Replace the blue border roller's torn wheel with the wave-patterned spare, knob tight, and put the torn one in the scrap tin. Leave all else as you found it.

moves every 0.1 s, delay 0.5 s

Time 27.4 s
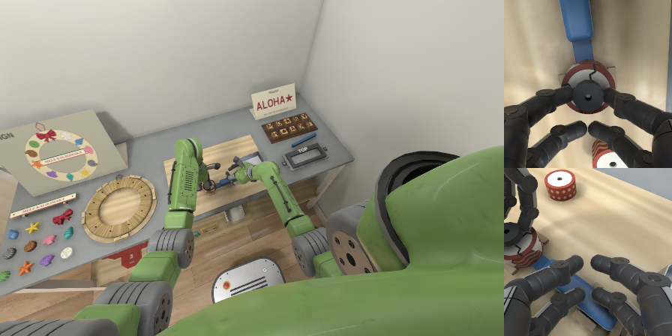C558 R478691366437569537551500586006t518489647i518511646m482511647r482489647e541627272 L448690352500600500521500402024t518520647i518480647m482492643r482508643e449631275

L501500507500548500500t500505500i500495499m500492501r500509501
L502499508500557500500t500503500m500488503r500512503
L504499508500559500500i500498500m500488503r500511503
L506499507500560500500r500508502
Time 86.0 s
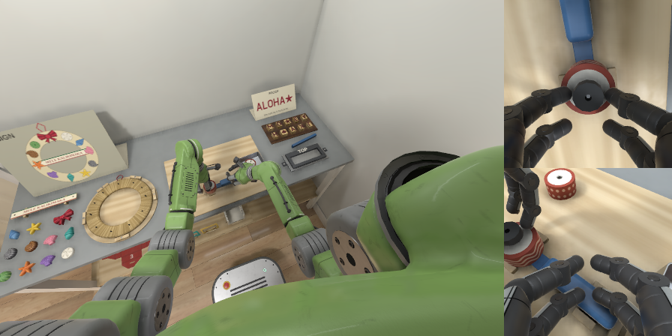C558 R478692366438569536550500586006t518489646i518510647m482512646r482489646e541629272 L448691352500600500520500402030t518523647i518477646m482477646r482523647e449633275

L501499507500549500500t500483493i500524490m500516493r500485493
L503499508500557500500t500482494i500526490r500490496
L505499507500558500500
L507499506500559500500t500482493i500525490
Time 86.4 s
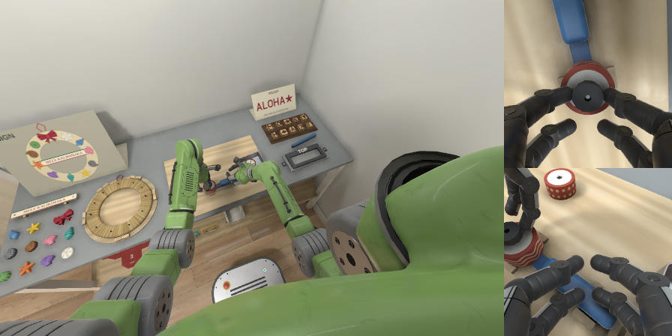C558 R478692366438569537550500586006t518489646i518510647m482511647r482489646e541629272 L448691353500600500512500401026t518520647i518479647m482482646r482517646e449632275

L508499505500559500500t500483493i500523490m500509496r500491496
Rr500501500 L509499503501559499500t500485494i500520492m500506497r500494497
L509499501501559499500t500486495i500518494m500504499r500496499
Rm500501500 L510500499500559500500t500487495i500516494m500503499r500497499
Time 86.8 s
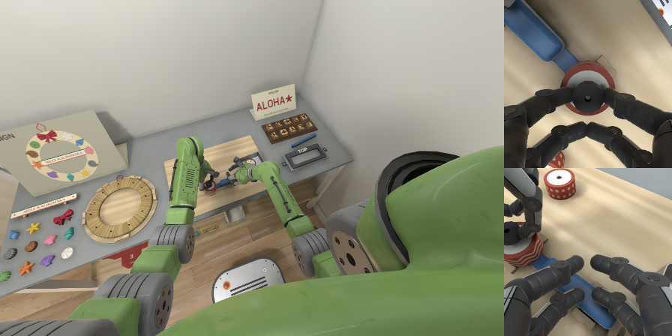C558 R478692366438569537550499586006t518489646i518510647m482511647r482489647e541629272 L449692355500600500452500412023t518519646i518480646m482493641r482505641e449630278

L510500497500559500500i500515494m500503499r500498499
L509499495500559500500t500488496i500514495m500502499r500499499
Rr500500501 L508500493500559500500
L507500492500558500500
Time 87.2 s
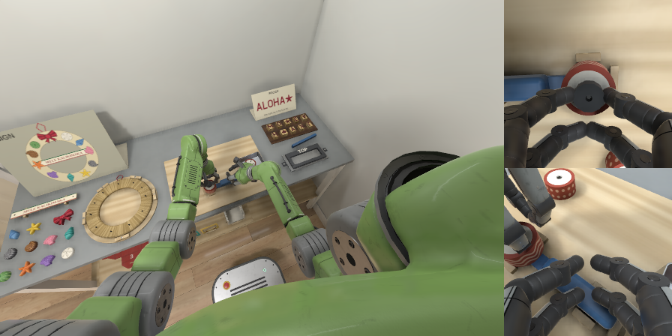C558 R478692366438569537550499586006t518489646i518510647m482511647r482489647e541629272 L452692357500600500402500480023t518520647i518481646m482493642r482505642e451628280

L505500491500558500500
L503500490500559500500
L501500490500559499500
Rm500499500 L499500490500559499500
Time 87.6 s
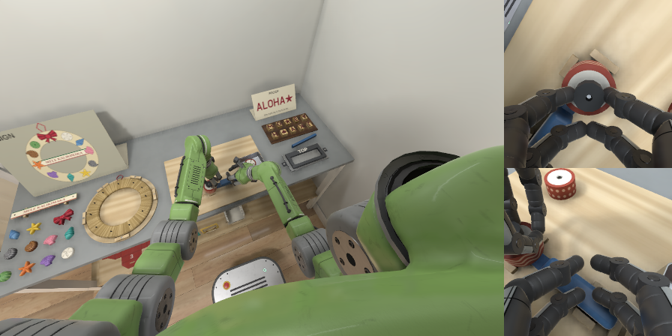C558 R478692366438569537550499586006t518489646i518510647m482511646r482489646e541629272 L455692357500600500421500562024t519520647i518481646m482492642r482506642e452628280

L497500490500559500500
L496500491500559500500
L494500493500559500500
L493500495500559500500t499490496i501515495m500501500r500499500
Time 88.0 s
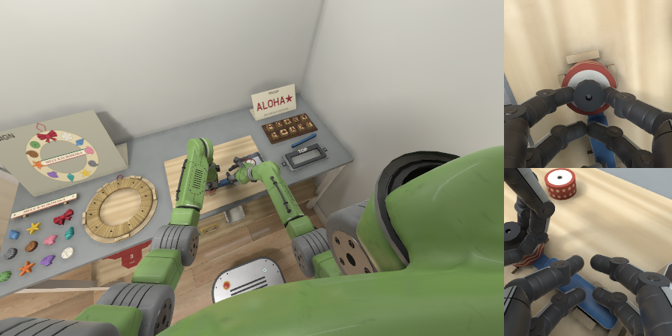C558 R478692366438569536550500586006t518489646i518510647m482512647r482490647e541629272 L457692353500600500496500600024t519520647i518480646m482492642r482506642e453628276

Rr500499500 L492500496500559500500i501514495
L491500498500559500500t500491497i501514495m500500501
L491500500500555500500i501514496m500501500r500499500
L495500500500535500500i501514496
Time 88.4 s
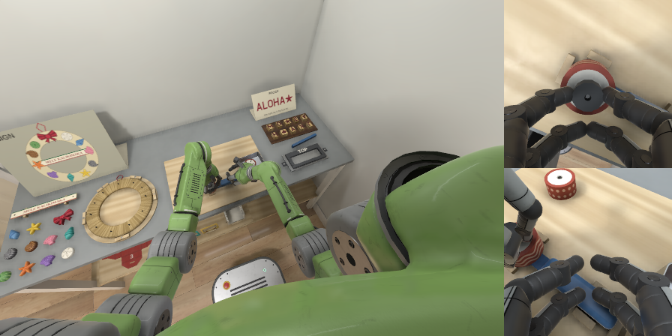C558 R478692366438569536550500586006t518489646i518510647m482511647r482489647e541629272 L456692350500600500573500568024t519519647i518479647m482492642r482506642e452628273

hold
L500500500500502500500t499492497i501513496m500500499r500501500
Rm500500501 Li501512496m500499500
L500499499t500495498i501509497
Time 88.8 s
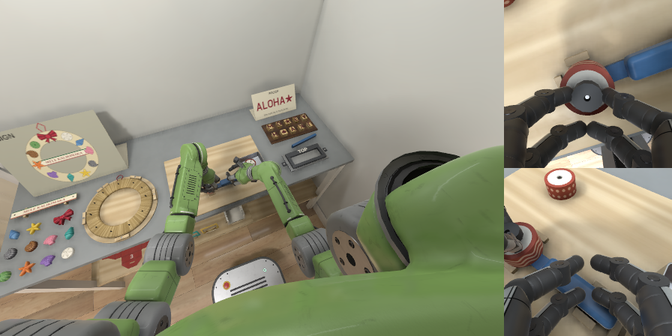C558 R478692366438569536550500586006t518489646i518510647m482511646r482489646e541629272 L452692349500600500599500488024t518519647i518479647m482492643r482506643e451627272

L500499499500499500500t501498499i500503499
Rr500500501 L500500499500498500500t501500500i500499500
L501500499500495500500t500501500i500499500m500499500r500501500
Rm500501500 L502500499500489500500t500502500i500498500m500498500r500502500
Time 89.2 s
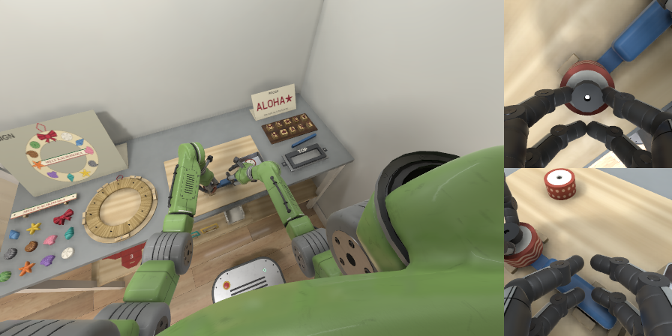C558 R478692366438569537550500586006t518489646i518510647m482511646r482489646e541629272 L451692349501600500591499459024t519519647i518479647m482492643r482506643e450626272

L504500498500471500500t500502500i500498500m500497500r500503500
Rm500501500 L507499499500453500500t500505500i500495500m500491501r500509501
L509499500500444500500m500489503r500513503
Rm500501500 L509500502500442500500t500502500i500498500m500489503r500513503
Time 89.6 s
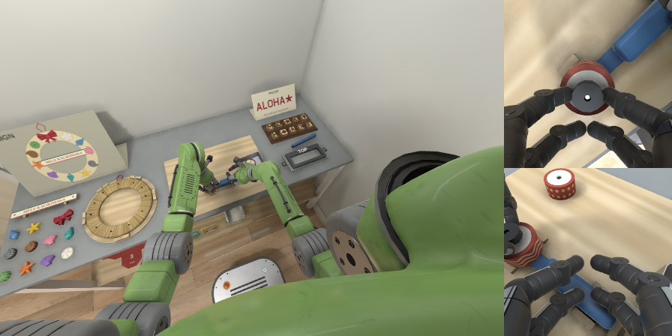C558 R478692366438569537550499586006t518489646i518510647m482510647r482488647e541629272 L451692349501600500592499460026t519520647i518478647m482491643r482507643e450626272

L508500503500443500500i500502500m500492502
L507499505500443500500r500505501
Rr500499500 L505499506500442500500r500503501
L504499507500442500500
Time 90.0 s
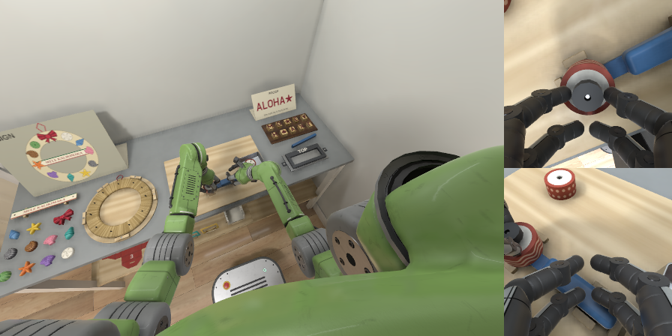C558 R478692366438569537550500586006t518489646i518510647m482511647r482489647e541629272 L452692349500600500600500499032t519523647i518475647m482488643r482511643e451627272

L502500508500443500500
L500500508500443500500
L498499508500442500500
L497499508500442500500m500499501
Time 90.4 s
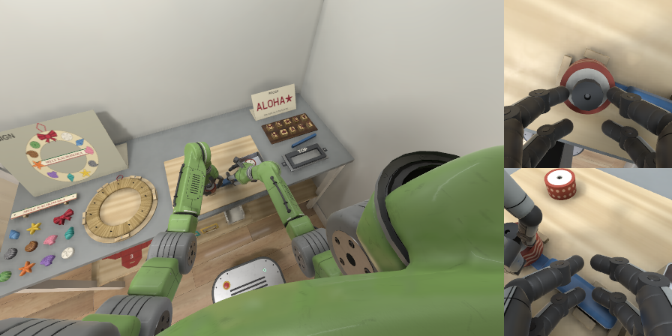C558 R478692366438569536550500586006t518489646i518510647m482511647r482489647e541629272 L456692350500600500567500574035t519525647i518474647m482477646r482523646e452628273

L495499507500442500500
L493500505500442500500m500499500
Rm500501501 L492500504500443500500
L492500502500443500500
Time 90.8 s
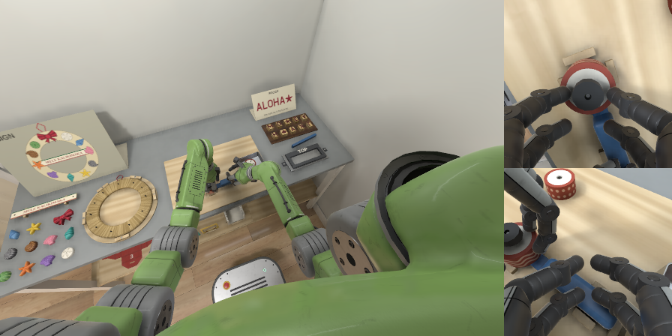C558 R478692366438569537550500586006t518489646i518510647m482511646r482489646e541629272 L457692354500600500489500599034t519525647i518475647m482476646r482525647e452628276

Rr500500501 L492499500500442500500
L491499499500442500500
L491500497500443500500
L492499495500443500500
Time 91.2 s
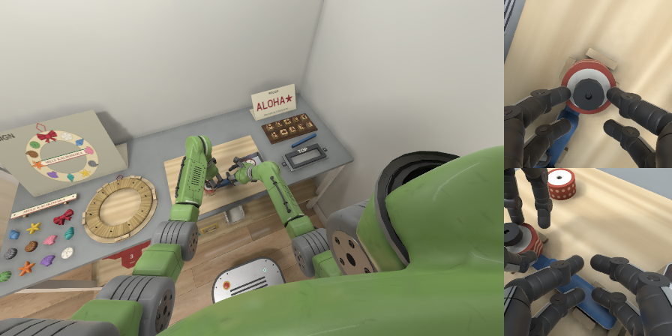C558 R478692366438569537550500586006t518489646i518510647m482511646r482489646e541629272 L455692357500600500418500557034t519525647i518475647m482475647r482525647e452628280

L494500493500443500500
L495500493500446500500
L497500495500466500500
L499499498500487500500
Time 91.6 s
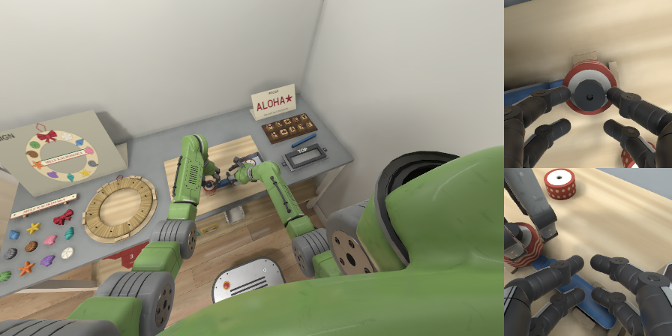C558 R478692366438569537550500586006t518489646i518510647m482511647r482489647e541629272 L451692357500600500403500477034t519525647i518475647m482475646r482525647e450628280

hold
hold
L500500500500501500500t500496500i500503500m500502500r500497500
L500500500500502500500t500494500i500506500m500508500r500492500
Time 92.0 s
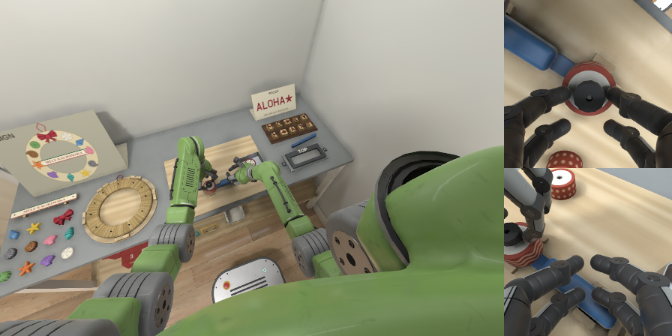C558 R478692366438569537550500586006t518489646i518510647m482511647r482489647e541629272 L449692355500600500451500413034t519525647i518475647m482475646r482525647e449631278

Rr500499500 L500500500500504500500t500494500m500511500r500495500
L500500500500506500500t500499500i500506500m500505500r500495500
L500500501500509500500i500501499m500505500r500495500
L501500501500515500500t500485494i500519492m500516493r500482493
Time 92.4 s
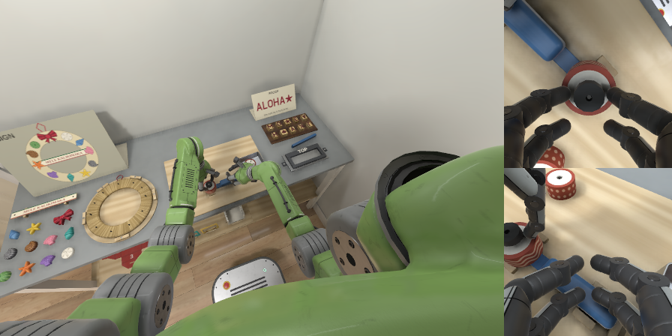C558 R478692366438569537550500586006t518489646i518510647m482511647r482489647e541629272 L448692355500600500461500408034t519525647i518475647m482475646r482525647e449631278

L503500503500530500500t500472487i500536481m500533482r500467482
L505500504500545500500t499464480i500546470m500540471r500460471
Rm500502500 L507499504501552500500t499467482i500544472m500529479r500471479
L508499503501554500500i500544473m500528481r500472481
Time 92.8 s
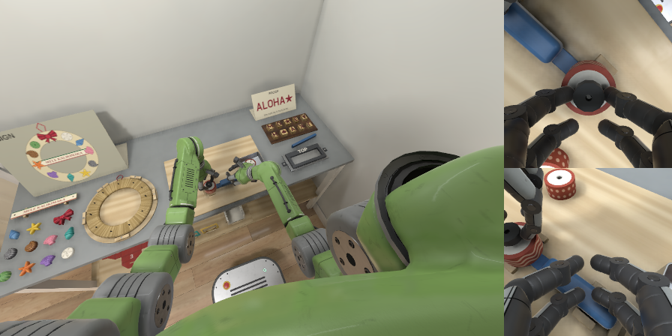C558 R478692366438569537550500586006t518489646i518510647m482511647r482489647e541629272 L448692355500600500455500411026t519522647i518479647m482483646r482518647e449631278

L508499502500554500500t500468483i500543474m500527482r500473482
L509499500500555500500t501469484m500526483
L509499498500555500500i500543475r500473483
Rm500501501r500499501 L508499496500554500500t500469484
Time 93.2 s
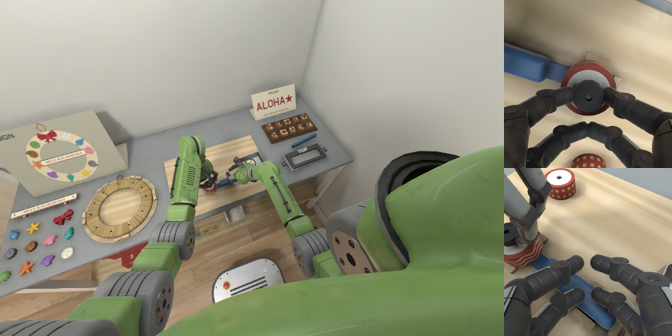C558 R478692366438569537550499586006t518489646i518510647m482511647r482489646e541629272 L450692357500600500418500443022t518519646i518481646m482496641r482505641e450629279

L507499495500554500500i500542475
L507499494500554500500
L505499493500554500500
L504499492500554500500t500470485i500541476m500525484r500474483
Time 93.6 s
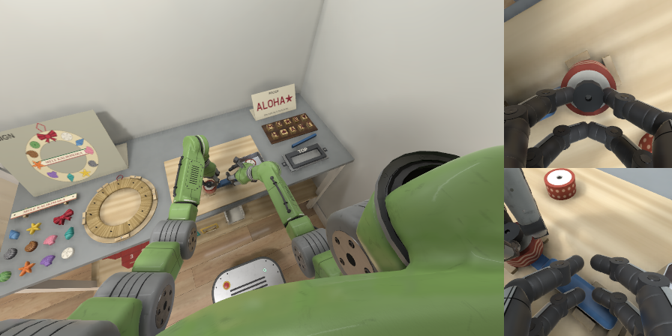C558 R478692366438569537550500586006t518489646i518510647m482511646r482489646e541629272 L453692357500600500402500520022t519519646i518481646m482495641r482505641e451628280

Rr500499501 L502499491500554500500
L501499491500554500500
L499499491500554500500
L497499491500555500500
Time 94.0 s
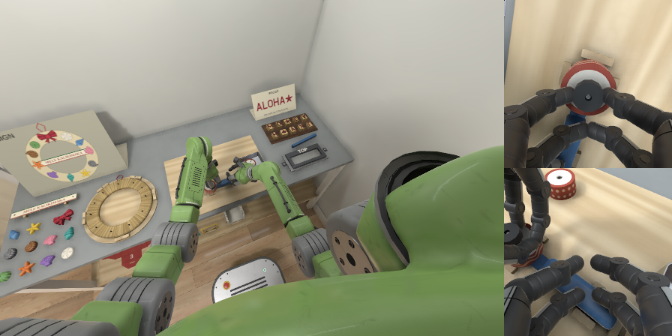C558 R478692366438569537550500586006t518489646i518510647m482511646r482489646e541629272 L456692355500600500446500584022t519519646i518481646m482495641r482505641e452628279

Rm500501501 L495499492500555500500i500541477r500475484
L494499494500553500500
Rr500499501 L495499495500546500500
L495499496500539500500
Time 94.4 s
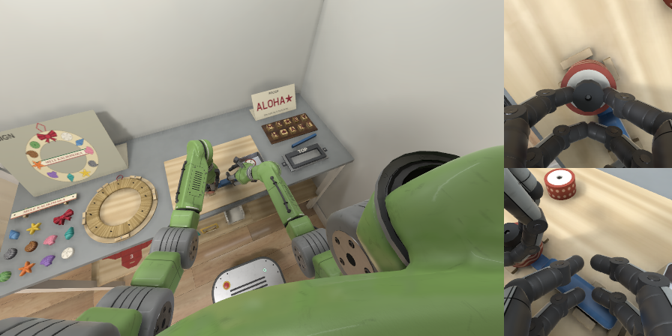C558 R478692366438569537550500586006t518489646i518510647m482511646r482489646e541629272 L457692352500600500522500598022t519519646i518481646m482495641r482505641e452629275

Rm500502501 L496499498500531500500
L497499499500524500500t499471486i500541477m500524485
L497499499501518500500
L498499499501514500500
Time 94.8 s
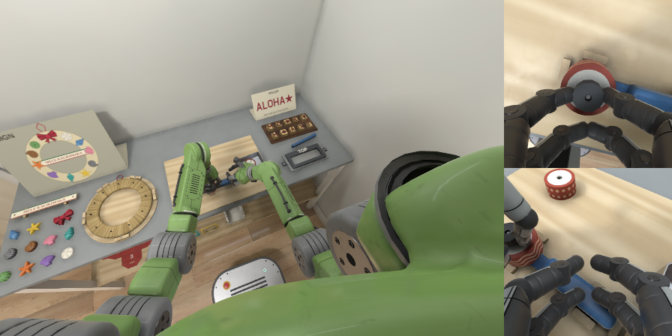C558 R478692366438569537550500586006t518489646i518510647m482511647r482489647e541629272 L455692349500600500584500554022t519519646i518481646m482495641r482505641e452628272

L499499499500508500500t499472486i500540477r500476485
hold
Li500540478m500523486
hold
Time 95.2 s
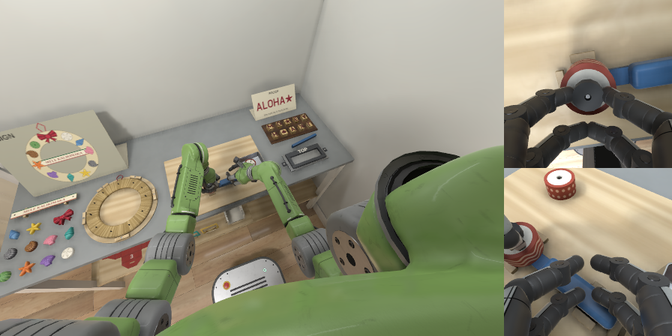C558 R478692366438569537550500586006t518489646i518510647m482511647r482489647e541629272 L453692349500600500599500515022t519519646i518480646m482495641r482505641e451628272

Rt500497500i500503500m500505501r500496501 Lt499478491i500531485m500518490r500482490
R500503498500499499500t500492500i500509500m500512500r500489501 Lt500492497i500512496m500507497r500493497
Rt500487500i500514500m500519500r500481500 L500499499500502500500t500501500i500500501m500499500r500501500
R500502497501499499500t500484500i500517500m500526499r500473500 Lt500501500i500499500
R501501497501499500500t500485500i500516500m500524499r500471499 L500499499500502500500t500502500i500499500m500499500r500501500
R500498497501498500500m500509500r500475499 L500497499501502500500t500502500i500499500m500499500r500502500
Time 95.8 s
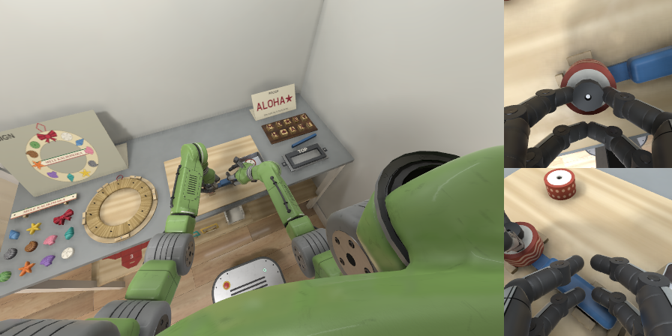C558 R478692366438569537550500586006t518489646i518510647m482511647r482489647e541629272 L453692349500600500600500506022t519519646i518480646m482495641r482505641e451628272

R500494498m500499500r500488499 L500495499501502500500t499505500i500495499m500492501r500508501
R500486500500500500500t500499500i500502500r500504501 L500491499t499511500i500489499m500481503r500519503
R501480500499501500500m500496500r500510501 L499486498t499515500i500484499m500475504r500525504
R504472501499501500500r500510501 L498476498500499500500i500488500m500477503r500522503
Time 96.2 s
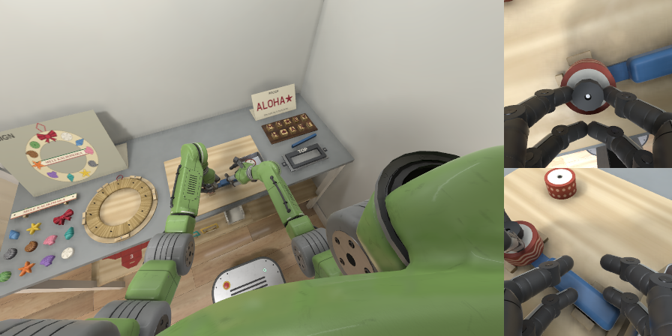C558 R478692366438570536549498587030t518476647i518523647m482527647r482478646e541629272 L453692348500600500600500505026t520521647i518478647m482493642r482507642e451627271

R509468501499502499500 L495467497502498500500r500514501
R516469502498501498500 L484466491509498501500i500498500m500492500r500507500
R521472503498500498500 L472471484516498503500r500504500
R523475503498500498500 L465478480519499503500m500498500
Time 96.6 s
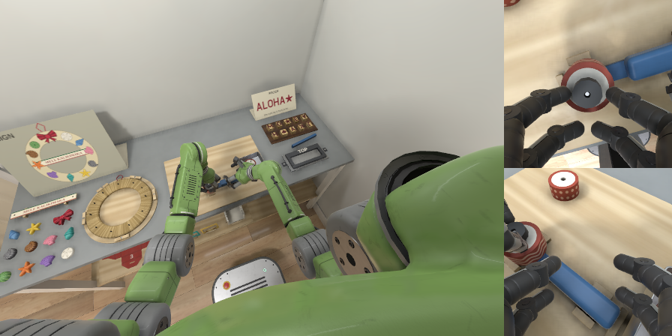C558 R478689365438569536548498588050t518467647i518533647m482535646r482457645e541628271 L453690348500600501600500503037t519526647i518473647m482486643r482514643e451627271

R523479503498500497500 L464483481519500503500
R520484503499500497500e500501504 L469488485516500503500e498506474
R515488503499500498500 L477492489512500503500
R508494502 L488496494508500502500
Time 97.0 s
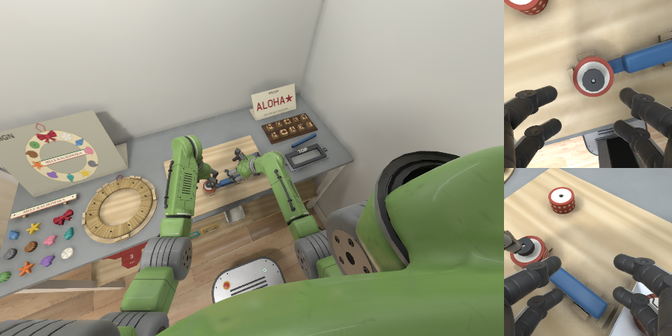C558 R482677366439571536550499587050t518467647i518533647m482533646r482466646e542625269 L449678347499600506600500505060t519538647i518462646m482464646r482536646e450626266

L496499497
hold
hold
hold
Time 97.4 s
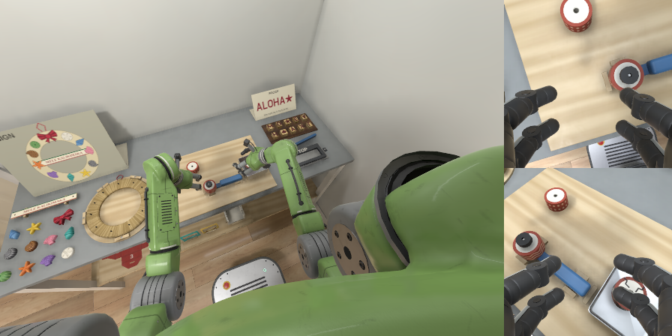C558 R492668368442574534550499587050t518467647i518533647m482533646r482467646e543622271 L435670341496595532600502506060t519538647i518462646m482462646r482538646e448631248

hold
R500499498
hold
hold
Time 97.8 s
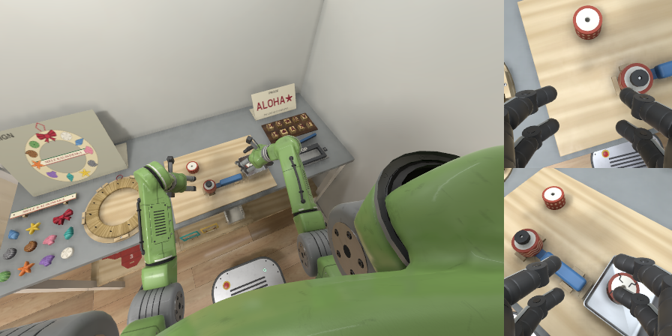C558 R494666368442574533550500587050t518467647i518533647m482533646r482467646e542622271 L432668340494592538600504506060t519538647i518462646m482462646r482538646e448632243

hold
hold
hold
hold
hold
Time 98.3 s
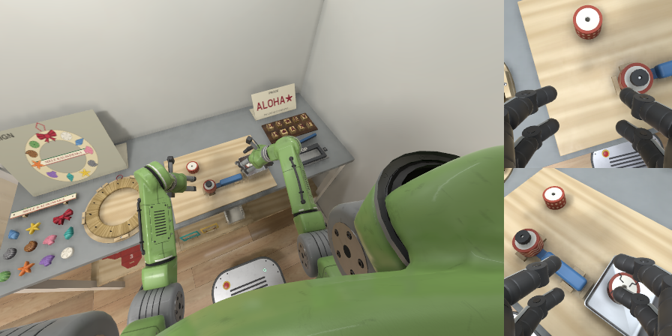C558 R494666368442574533550500587050t518467647i518533647m482533646r482467646e543622271 L432668340494592538600504506060t519538647i518462646m482462646r482538646e448632243

hold
hold
hold
hold
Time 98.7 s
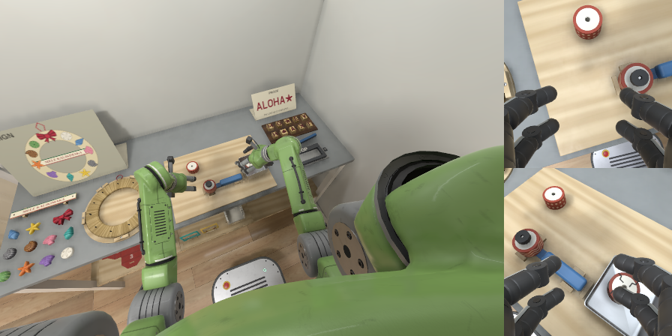C558 R494666368442574533550500587050t518467647i518533647m482533646r482467646e543622271 L432668340494592538600504506060t519538647i518462646m482462646r482538646e448632243

hold
hold
hold
hold
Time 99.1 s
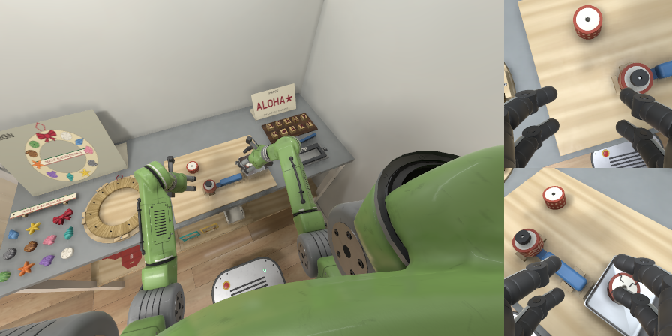C558 R494666368442574533550500587050t518467647i518533647m482533646r482467646e543622271 L432668340494592538600504506060t519538647i518462646m482462646r482538646e448632243

done
